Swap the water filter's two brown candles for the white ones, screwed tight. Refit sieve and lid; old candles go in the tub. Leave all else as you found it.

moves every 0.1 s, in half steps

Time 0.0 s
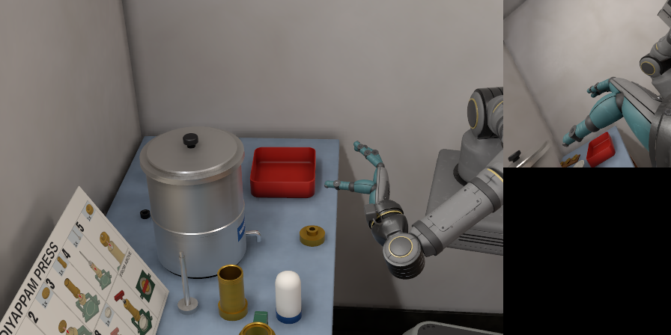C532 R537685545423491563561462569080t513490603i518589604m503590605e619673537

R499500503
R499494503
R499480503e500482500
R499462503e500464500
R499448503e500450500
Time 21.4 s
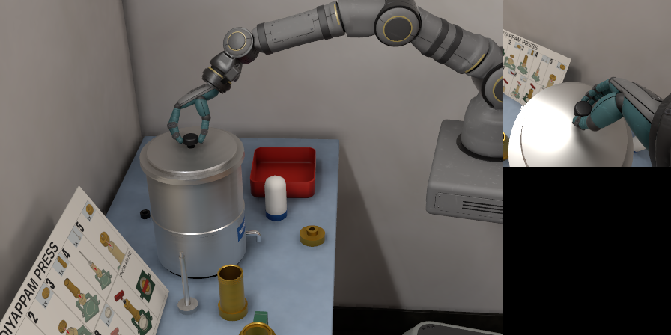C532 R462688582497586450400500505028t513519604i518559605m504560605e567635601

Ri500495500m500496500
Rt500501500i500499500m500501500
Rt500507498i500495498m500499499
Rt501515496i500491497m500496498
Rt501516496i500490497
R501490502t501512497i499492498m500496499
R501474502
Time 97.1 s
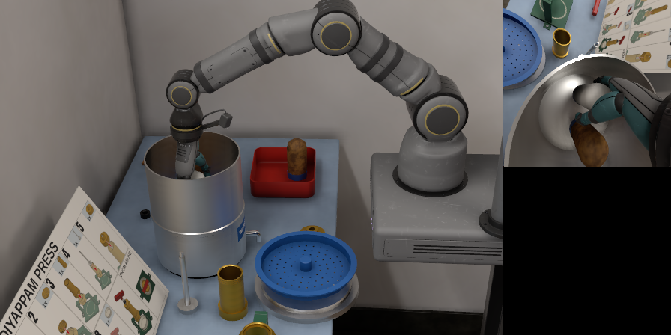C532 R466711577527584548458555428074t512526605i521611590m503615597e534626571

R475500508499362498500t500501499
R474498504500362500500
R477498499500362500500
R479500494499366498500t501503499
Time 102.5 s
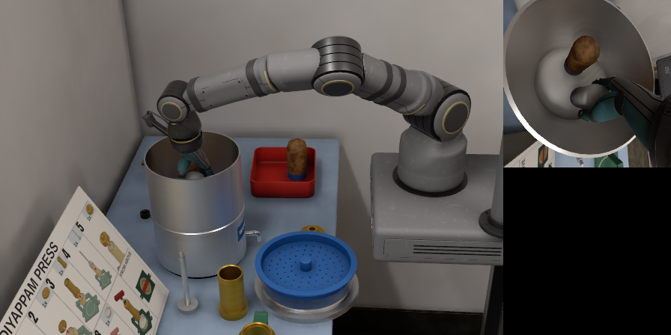C532 R458711567462587470568548555068t511529605i521609593m503610600e533635547

Rt502482501i501506495m500512492
Rt501497500i500503497m500504498
Rt500507499m500499501
Rt500510499i499500500
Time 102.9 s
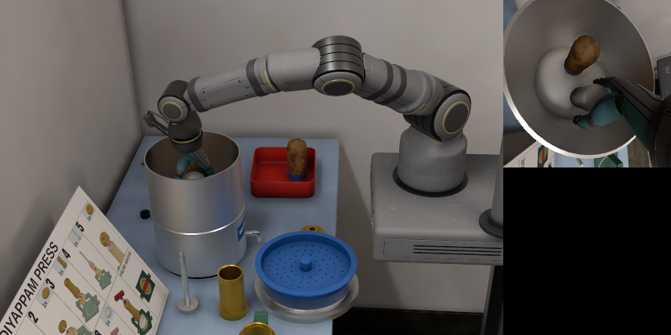C532 R458711567462587470567549555078t512522605i521610592m503616596e533635547

Ri500501499m500498502
Rt500505499
hold
Rt501503499
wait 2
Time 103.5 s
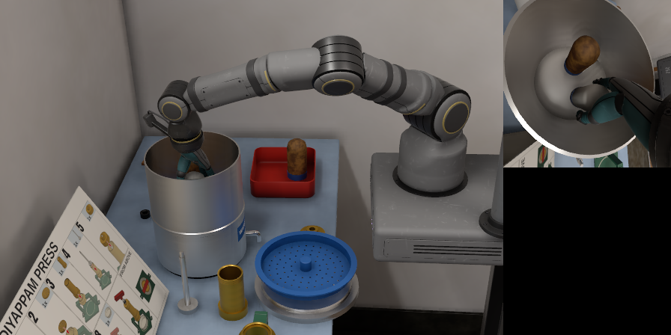C532 R458711567462587470567549556069t513530604i521610592m503615597e533635547

R499498498493476504500
R502496493488446508500
R510496491490410507500t500499501
R516496491495384504500i501505495
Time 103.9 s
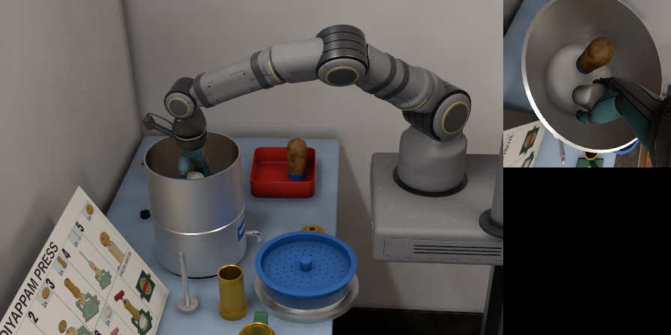C532 R459711565474584452539554574070t513530604i521610592m503615597e535631549

R521498493498368501500t499498501
R525500498500362500500i501505495
R525500505500362500500i500505495
R525500511500362500500e505484530
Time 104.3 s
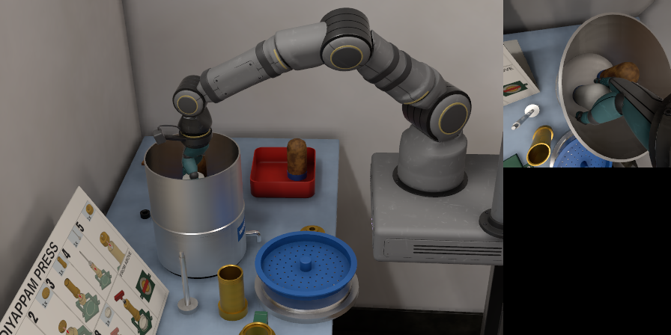C532 R465711564521584450468555577073t512528605i521614589m503615597e537626554

R522498516500362500500i500501499
R519498519500362500500t501501500i500499501
R512498524500362500500
R508500525500362500500t501502499i500499501
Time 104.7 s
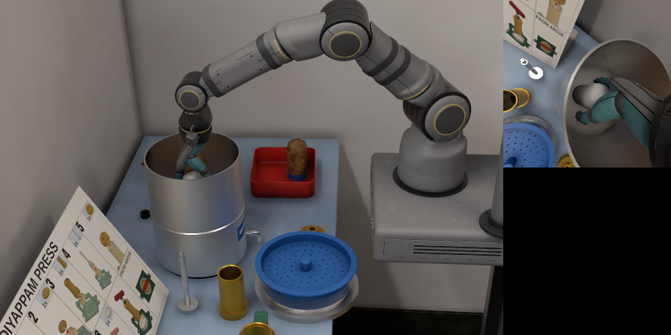C532 R469711569552584485420554524072t513529605i521613590m503615597e537624561

R502500525498362501500t500500499
R498500526500362500500
R492500526500362500500t500501500
R488500523500362500500t500502499
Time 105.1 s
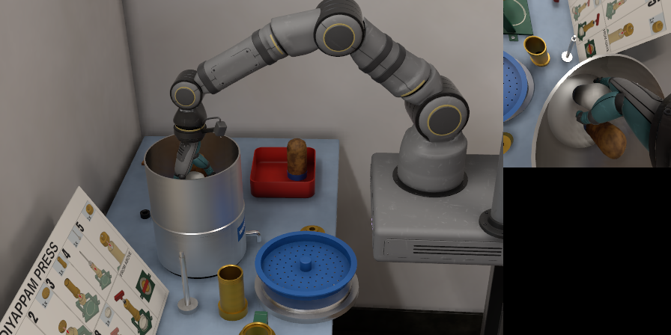C532 R468711575545584531431554452071t513530604i521612591m503615597e535625568

R483498518500362500500
R480498515500362500500t500501500
R476500510500362500500
R474500504500362500500t500499501e487516513
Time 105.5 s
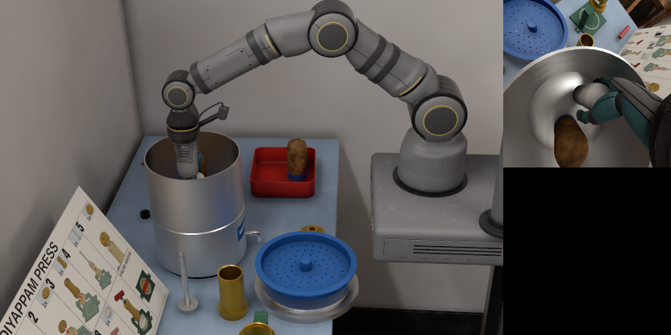C532 R463711578504584554494554416070t513531604i521612591m503615597e533628573

R476500497500362500500e490514507
R479500492498366501500t500499501i500502498
R484500488492386496500t500499500i500505495
R490500489489414493500i500501499
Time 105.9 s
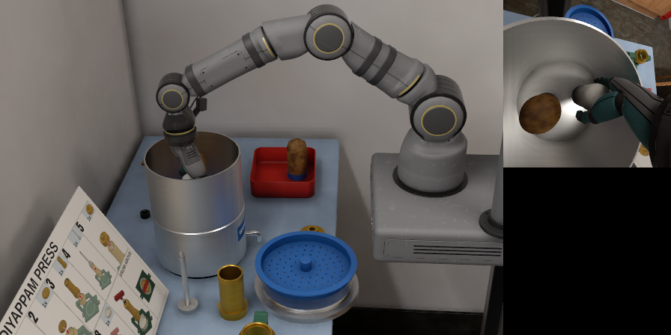C532 R458711576466586539557552436072t513530604i521614589m503615597e531631575

R497500490492450494500
R499500496i500498502
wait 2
Rt500501500
Rt500484501i499496503m500493503
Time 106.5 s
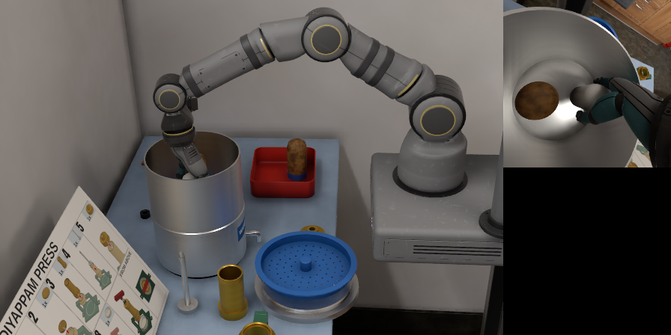C532 R458711575462587531567549444071t513530604i521612591m503615597e530632577

Rt500491500i498490507m500486507
Rt500509498m500485507
Rt502524494m500487505
Rt502524494i499494504m500491502
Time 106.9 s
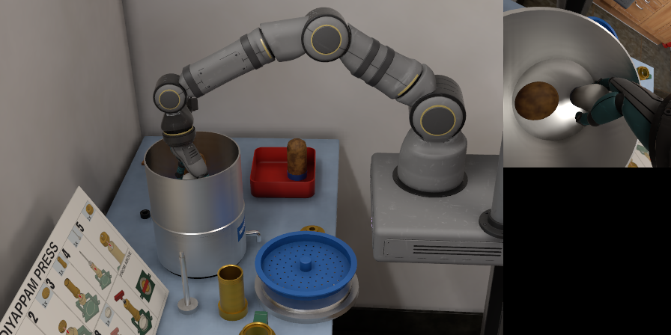C532 R458711575462587531567549444058t513532603i519603597m503601604e530632577

Ri499494504m500489503
Rt504520491i499494503m501486503
Rt504522490i499493504m501484504
Rm502484504
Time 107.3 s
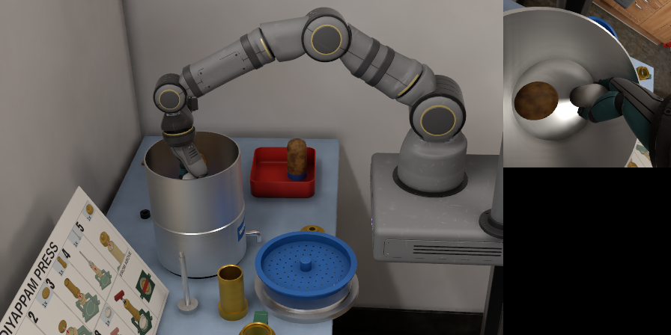C532 R458711574462587531567549444051t515537603i518601599m502599604e530632577

Rt503522490
hold
Rt502523489
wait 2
R504500505502524499500
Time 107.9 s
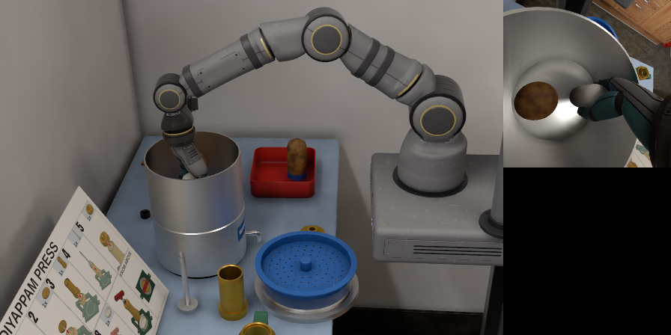C532 R458711574462587531566549443051t514536604i518601599m503599604e530632577

R507500508501554497500
R512500511499590498500
R516500512500616500500
R520500508500632500500
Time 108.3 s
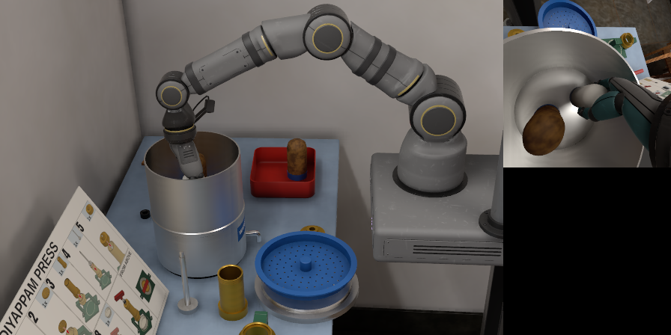C532 R461711577487587547523549416051t514536604i518601599m503599604e531631576

R520500504500638500500
R521500500499640498500
R520500496499638498500
R518500490499638498500
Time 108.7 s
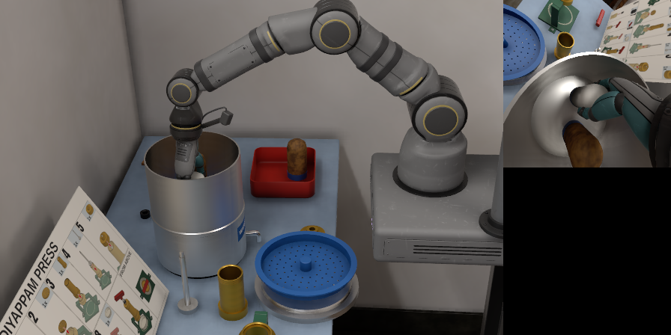C532 R466711576529587540449549429051t514536604i519601599m503599604e534627573

R515500487500638500500e519480460
R512500484500638500500e517484455
R508500480499638498500
R502500480499638498500
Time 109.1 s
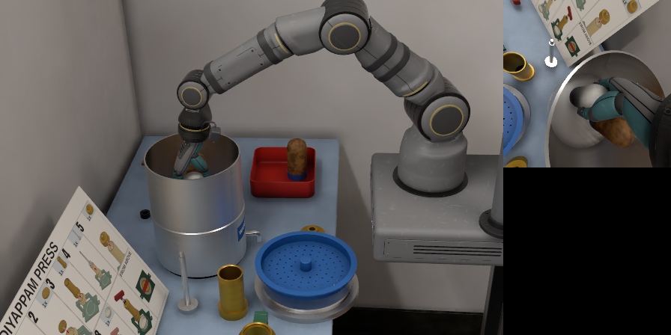C532 R468711572549587502413549495051t514536604i519601599m503599604e537623566

R498500480499638498500
R494500481500638500500
R488500483500638500500
R485500486500638500500
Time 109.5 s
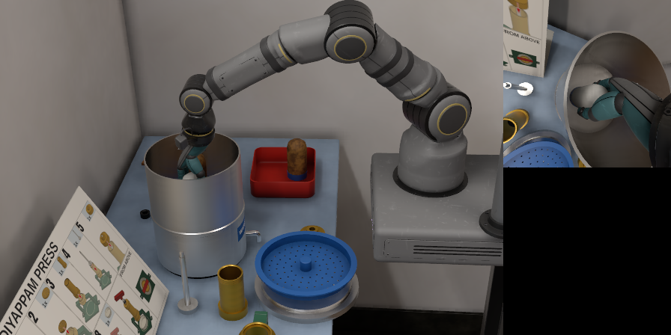C532 R467711567533587463442549565051t514536604i519601599m503599604e539624557

R482500489500638500500
R479500494500638500500
R479500499498638501500
R478500503498638501500e479538469
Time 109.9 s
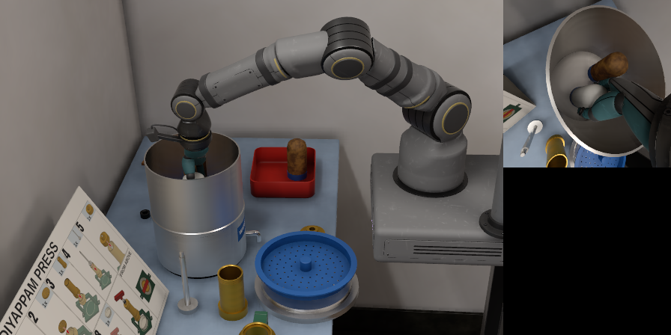C532 R462711565492587451514549586051t514536604i519601599m502599604e537628550

R479500507500634500500
R482500510500614500500
R489500510498586501500
R494500506498550501500
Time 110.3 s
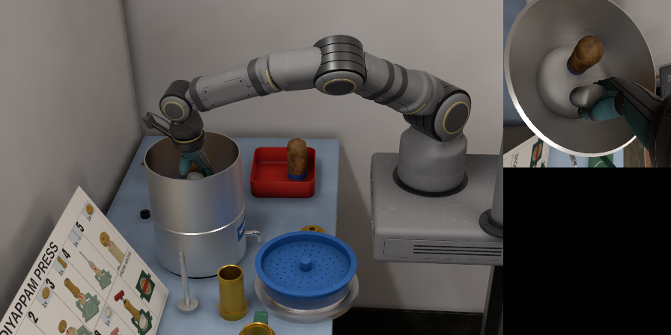C532 R458711567463587467565549558051t514536604i519601599m502599604e533634547

hold
hold
R499500503
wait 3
Rt496488502i501508495m500513495
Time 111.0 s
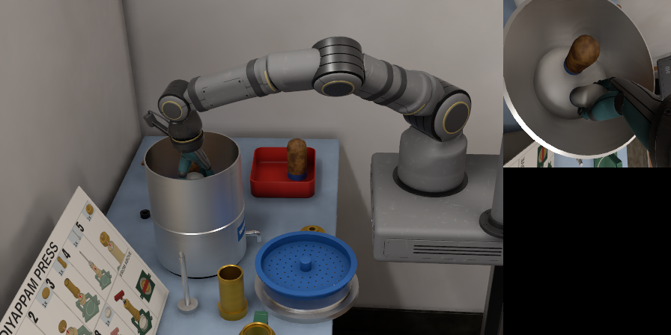C532 R458712567462587469568549555051t514536604i518601599m502599604e533635547

Rt494479502i502506495m500515492
R499500503500500500500t494478502m500515492
Rt496482501i503506496m500512493
Rt501498500m500504498
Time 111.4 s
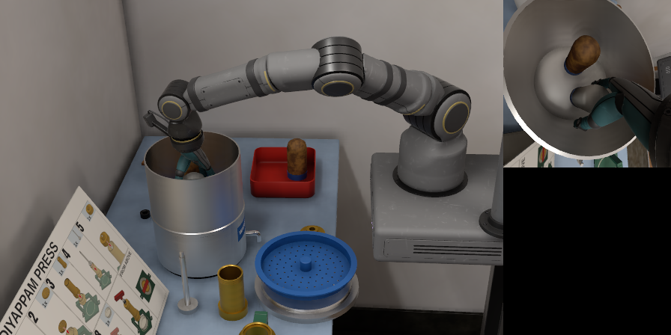C532 R458712567462587469568549555080t508515606i521607595m502617596e533635547

Rt502506500i501506496m500500501
Rt503510499i500506495m500497502
Rt503509499i499502497m501498501
Rt502507499i499501499
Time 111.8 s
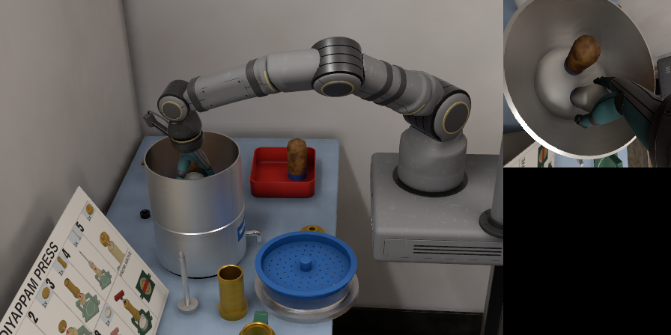C532 R458712567462587469568549555076t511524605i521612591m503615597e533635547

Rt502505499
hold
hold
R501498496496476506500
R501498491490446509500t500501499
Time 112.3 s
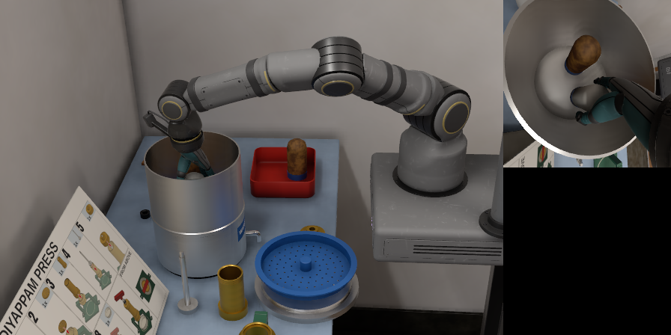C532 R458712567462586467565550557072t513528604i520612590m503615597e533635547

R509498489492410507500t500501499
R516498491495384504500t500502499
R522498495498368501500
R525498500500362500500
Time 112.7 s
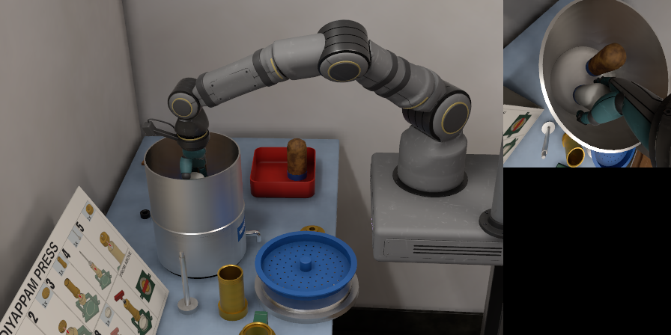C532 R461711564491584446514555583070t513530603i520612590m503615597e536629551

R525500505500362500500
R524500509500362500500
R522500516500362500500
R519498519500362500500e500490534
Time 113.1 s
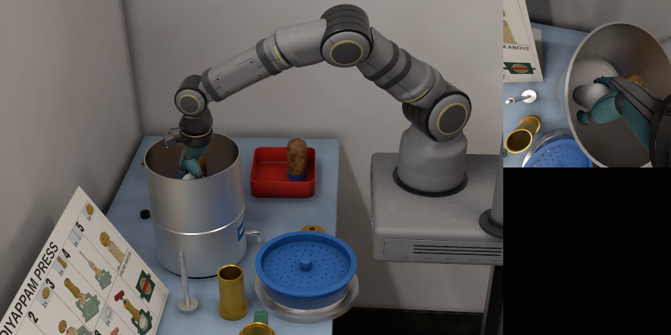C532 R467711565536584459444555563070t513531603i520612590m503615597e537625557

R512498524500362500500t500499501e496496533
R508498525500362500500
R502500527500362500500
R498500526500362500500
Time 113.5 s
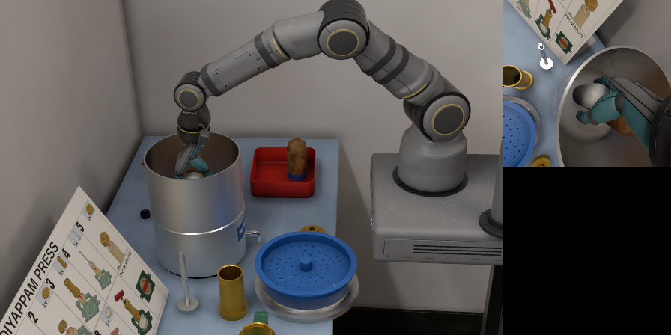C532 R470711571554584503416554496071t513530604i520612590m503615597e536624564

R491500524500362500500
R486500523500362500500
R483500520500362500500
R480500515500362500500
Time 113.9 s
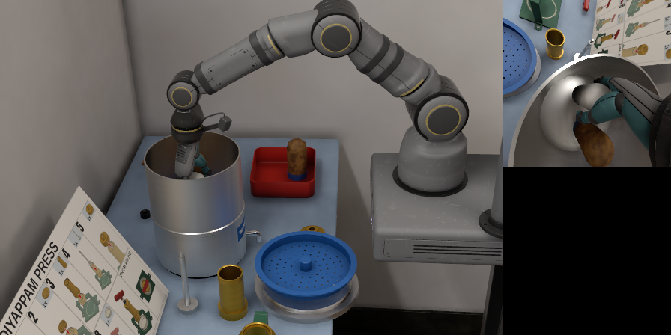C532 R467712577532584544450555433071t513530604i520612590m503615597e534627570

R476498510500362500500
R476498504500362500500
R477498499500362500500
R479500492500366500500e492512507
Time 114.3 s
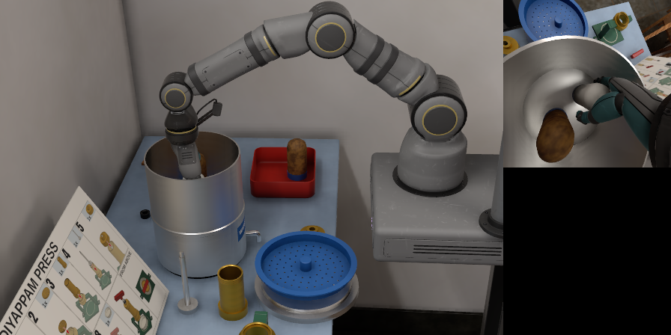C532 R461711578486584553521554419071t513530604i520612590m503615597e532629574

R484500488494386496500e489516506
R491502486491414492500
R495500491491450492500
R499500496
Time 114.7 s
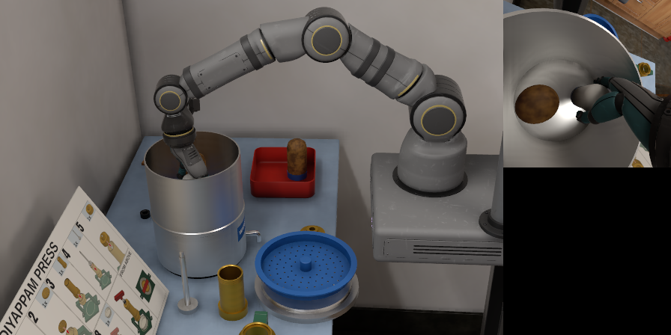C532 R458712575462587533565550443071t513530604i520612590m503615597e530632576

hold
hold
hold
Rt501487500i499492506m500488506
Rt500498500i498494505m500484508
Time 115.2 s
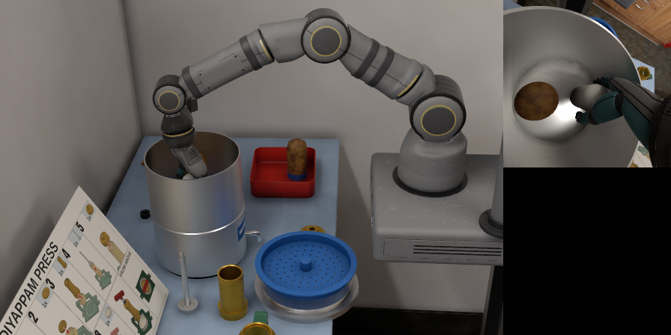C532 R458712575462587531567549444071t513525604i520609593m503609600e529632576

Rt502516496i498494505m500484507
Rt503524494i499493505m500488504
Ri499491505m500490502
Rt502516494i500491505m500487503
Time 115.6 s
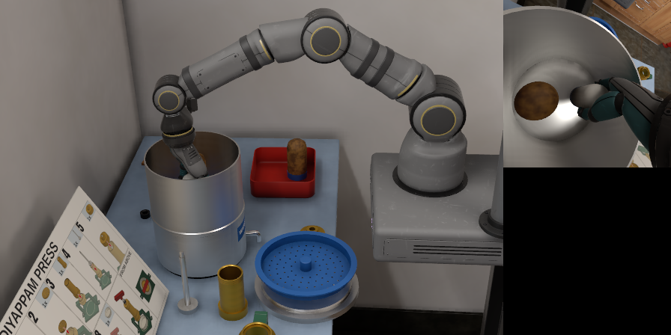C532 R458712575462587531567549444052t514536603i518601599m503600604e529632576

Rt502520492i500493504m500485504
Rt503523490m501486504
Rt502523490
Ri499494503
Rt501523489m501487503
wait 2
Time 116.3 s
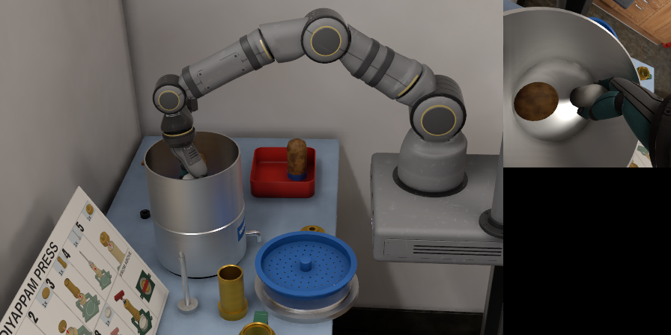C532 R458712575462587531567549444051t514536604i518601598m503599604e529632576

R501500504500522500500
R504500507500550500500
R509500510501588502500
R514500510501614502500
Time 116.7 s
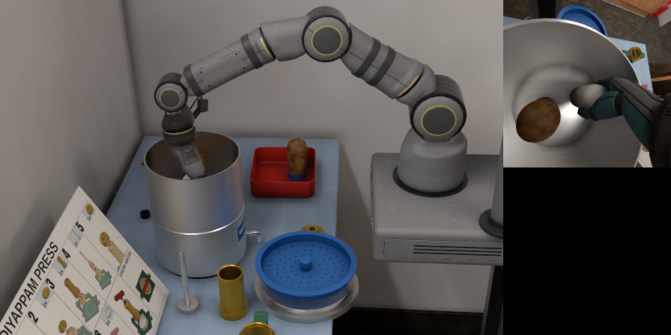C532 R459712576477587543541549423051t513536604i519601598m503600604e530632576

R517500507500628500500
R520500504500632500500
R519500500500634500500
R520500496500634500500
